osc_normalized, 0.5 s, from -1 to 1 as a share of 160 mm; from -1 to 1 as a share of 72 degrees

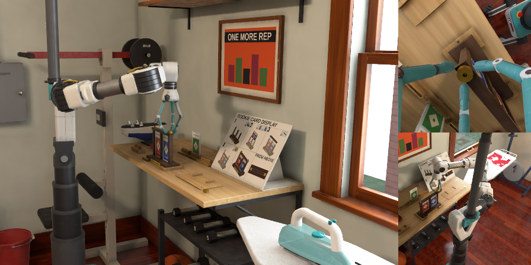R 499 -104 188, 0 0 -100, -57 82 0, 35, tips 0 -23 199, 20 12 200, -21 12 200. Base. Camera -13 -2207 590, 29 94 -19, 96 -30 1

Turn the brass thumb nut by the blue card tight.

[0.002, -0.002, 0.000, -0.004, -0.001, 0.783, 0.61, 0.000, 0.000, 0.000, 0.000, 0.000, 0.000, 0.000, 0.000, 0.000, 0.000, 0.000, 0.000]
